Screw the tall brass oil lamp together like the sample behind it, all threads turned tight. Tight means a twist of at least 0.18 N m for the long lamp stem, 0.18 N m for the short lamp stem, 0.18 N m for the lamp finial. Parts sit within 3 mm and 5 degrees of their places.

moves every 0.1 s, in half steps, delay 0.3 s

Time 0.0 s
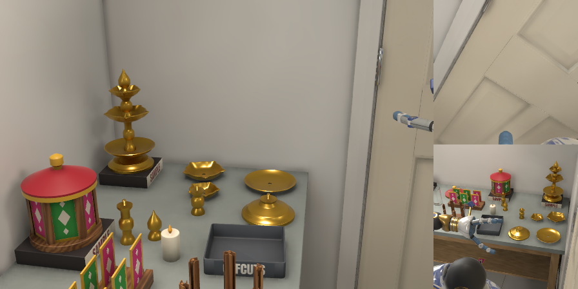C521 R606578472516507598598491485142t500418647i571541647m429541647e669587378

hold
B502501500
B506503500
B512506500
B519508500
B525511500
B530513500
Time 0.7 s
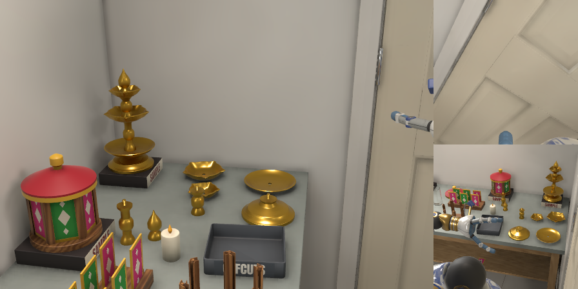C521 R604578472516507598598491485142t500418647i571541647m429541647e668587378

B535516500
B539518500
B542519500
B544520500
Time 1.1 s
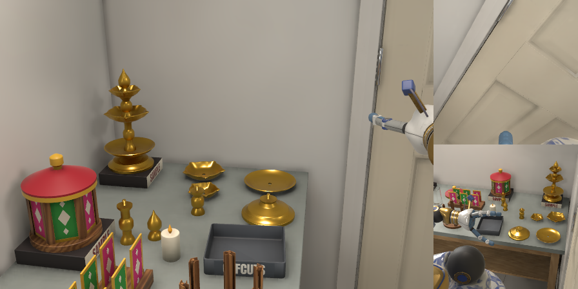C521 R593578470516507598598491485142t500418647i571541647m429541647e656587376

B547521500
B548522500
B549522500
B548521500
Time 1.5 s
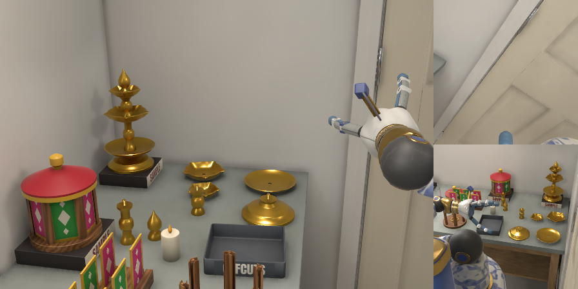C521 R573578467516507598598491485142t500418647i571541647m429541647e636587373

B546520500
B544520500
B542519500
B538517500
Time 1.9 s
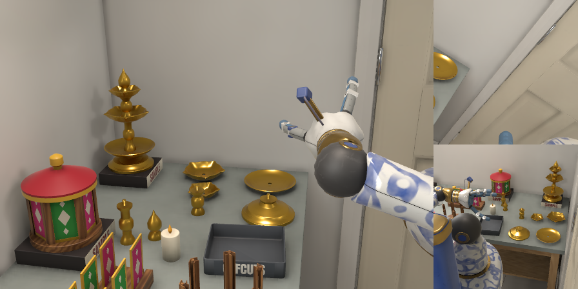C521 R547578462516507598598491485142t500418647i571541647m429541647e613587369

B534515500
B529513500
B524511500
B518508500
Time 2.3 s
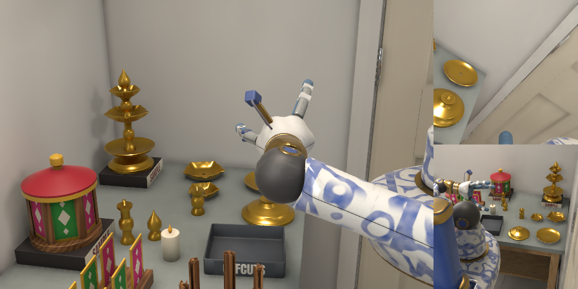C521 R529578459516507598598491485142t500418647i571541647m429541647e593587365

B511505500
B505503499
hold
hold
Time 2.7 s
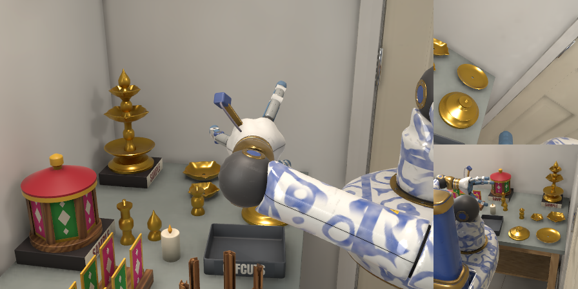C521 R517578457516507598598491485142t500418647i571541647m429541647e581587363

hold
hold
R498502507499502496500
R497506519493504488500
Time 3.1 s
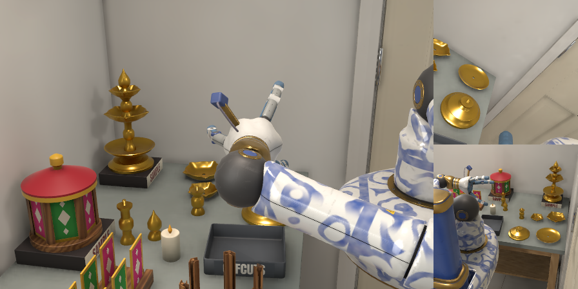C521 R516578456516507598598491485142t500418647i571541647m429541647e579587363

R494512535489506478500e462462496
R494520550484508470500e445446498
R495528562475510463500e428428503
R496536571467510455500e413412513
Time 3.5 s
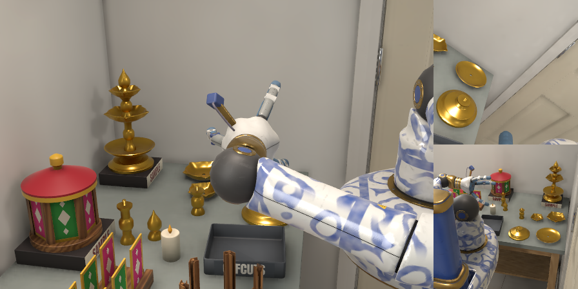C521 R516579459519509598597484483142t500418647i571541647m429541647e577585362

R496542577460506453500e403396527
R497548581452502454500e396386547
R497552581444498457500e397380566
R494552578440492463500e403372588
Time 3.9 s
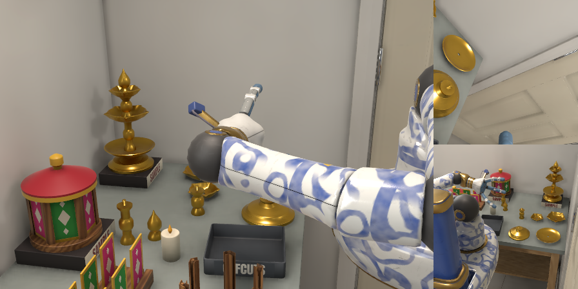C521 R515586473531521593585451482142t500418647i571541647m429541647e561570363

R491548570439486470500e417368606
R484540564439482481500e437368619
R479530560442478490500e458374628
R473516556451474500500e482384628
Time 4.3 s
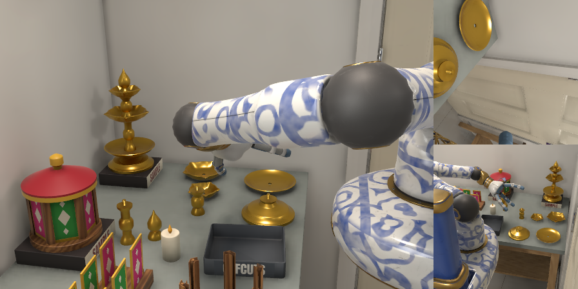C521 R514599490540547579565425511142t500418647i571541647m429541647e538544378

R469500553458472508500e502394620
R468486549467472513500e519408609
R469476547474474517500e529422594
R474470543482478516500e533438577
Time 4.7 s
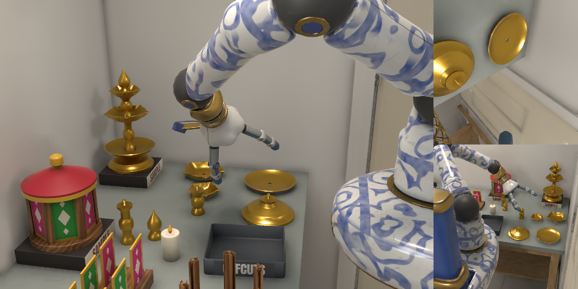C521 R508605502531573560555434552142t500418647i571541647m429541647e528517405

R477472535490484513500e530454559
R484476526494488511500
R493484516497492508500
R498494507
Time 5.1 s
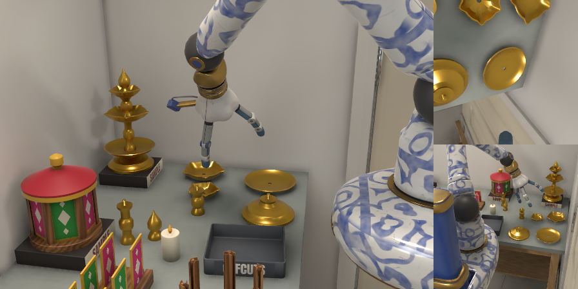C521 R501600511513585550549451572142t500418647i571541647m429541647e533500426

hold
hold
hold
R517514510497500499500
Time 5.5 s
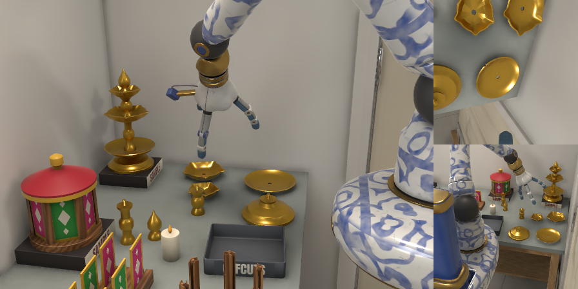C521 R499598514506587549548454575142t500418647i571541647m429541647e537496432

R535530523494498500500
R551546538484498502500
R565556545473496502500
R569560550465496503500
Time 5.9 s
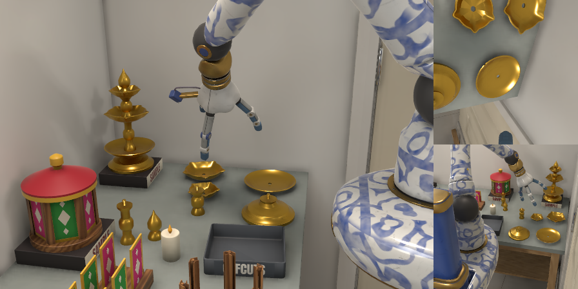C521 R502600516507588548547455576142t500418647i571541647m429541647e536496434

R571560549463496504500
R569562550464494506500
R567566549464496506500
R557564542470496505500
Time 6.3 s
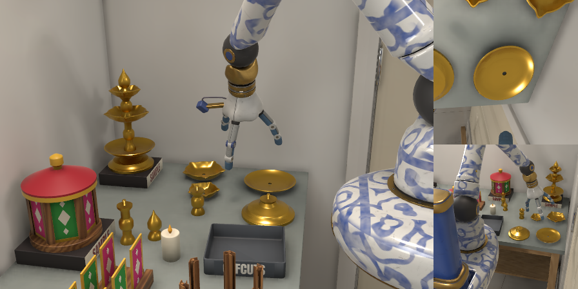C521 R515613525504596528546473585142t500418647i571541647m429541647e539494455

R545560532476496505500
R528550517486498503500
R514538507
R503518503500500500500
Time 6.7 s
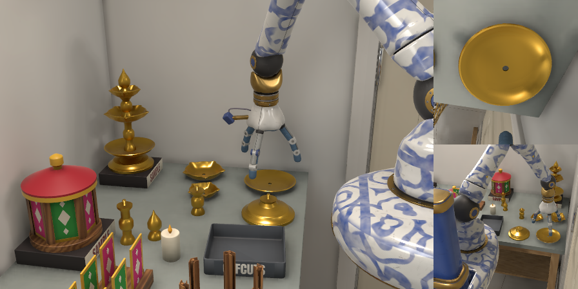C521 R528627534500600504543496590142t500418647i571541647m429541647e547500482

R500506500
hold
hold
R500508496500508500500
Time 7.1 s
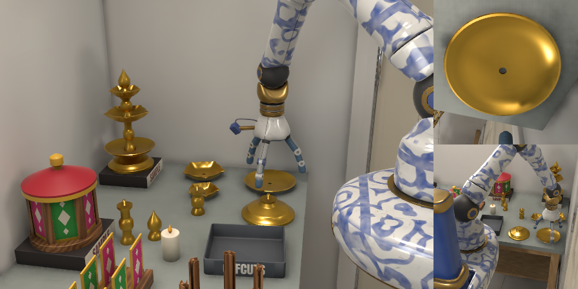C521 R530634536500600500543500590142t500418647i571541647m429541647e549505491

R500520494500514500500
R499526496500510500500
R499524498
R502514499
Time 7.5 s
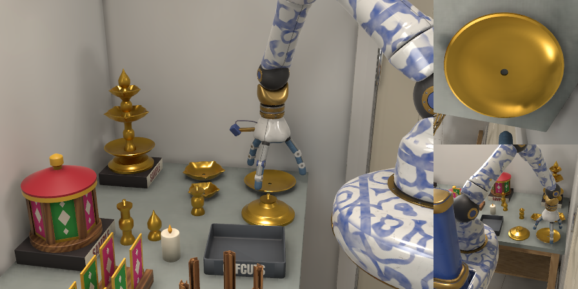C521 R530635535500600500545500589142t500418647i571541647m429541647e548506491

hold
hold
R500500500
Rt500503500i498499500m502499500
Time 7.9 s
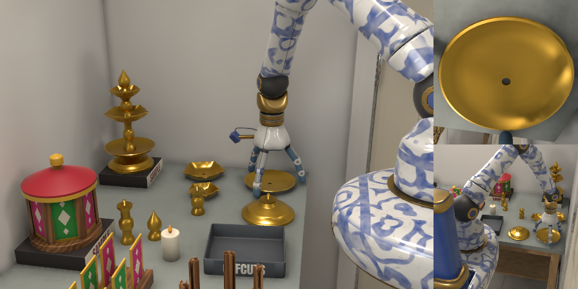C521 R530640534500600500549500587142t500418647i571541647m429541647e547509493

Rt500508500i493496500m507496500
Rt500512500i490494500m510494500
Rt500510500i491495500m509495500
Ri501500500m499500500
Rt500498501i497498501m502499501
Rt500501502i491495502m508495502
Rt500506502i486492502m514492502
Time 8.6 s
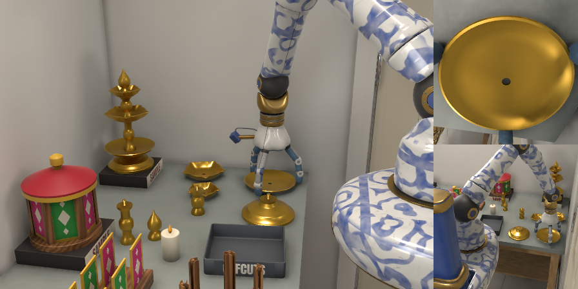C521 R530640534500600500549500587127t500429647i562536647m438536647e547509493

hold
Rt500508500i488494501
R500496500
R500482500
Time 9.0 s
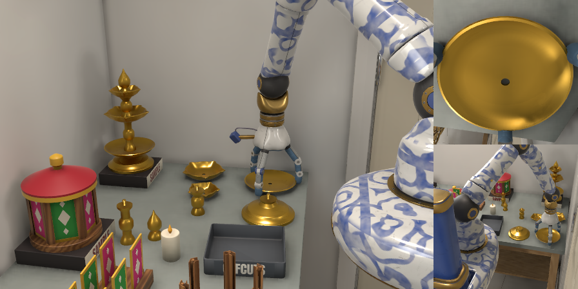C521 R530640534500600500549500587123t500429648i560534648m440534648e547509493

R500466500
R500464500m512495501
R500470500
R500482500
hold
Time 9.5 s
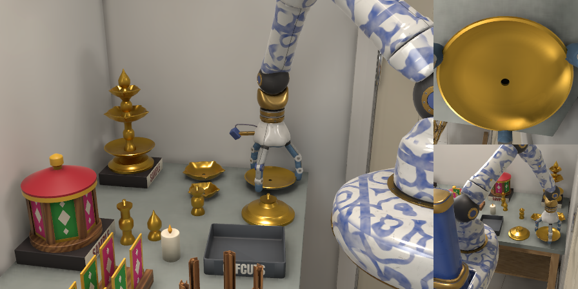C521 R530636535499600500549500587122t500430647i560534647m440534648e547507491

R500498500
hold
R497496499
R484490493499502503500
R469484486500504504500
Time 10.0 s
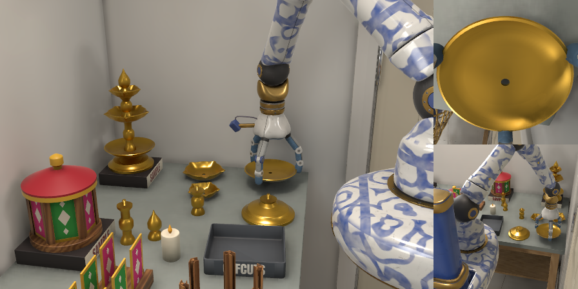C521 R530632534500600500549500587122t500430647i560534647m440534647e548504489

R453474480501508513500
R441468476500510522500
R438466475498512529500
R438468473496514534500
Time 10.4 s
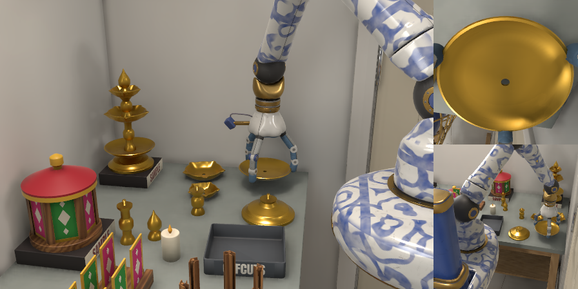C521 R525630532497600500551502586122t500430647i560534647m440534647e548503488

R440466472496512534500
R440466474495512532500
R443470475495510526500
R451474479497508519500
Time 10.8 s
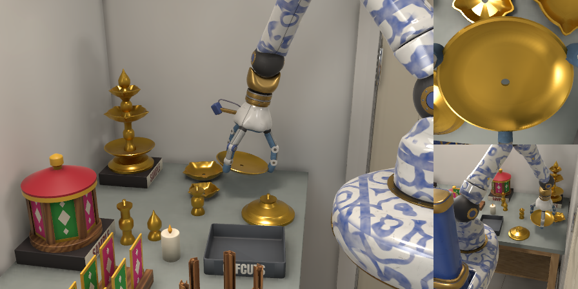C521 R511623526475597500557515581122t500430647i560534647m440534647e554498486

R461480483498504512500
R475484491498502505500
R487490494
hold
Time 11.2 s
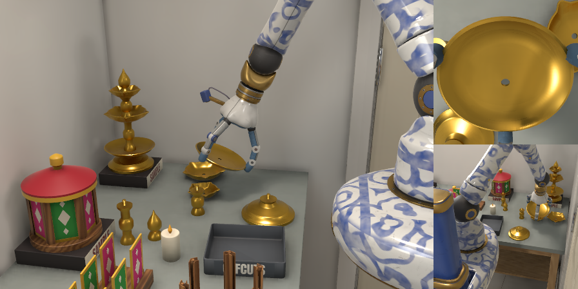C521 R499616521460591500559527576122t500430647i560534647m440534647e560495486

hold
hold
R515500488
R530500473500500496500
R543498462500502485500
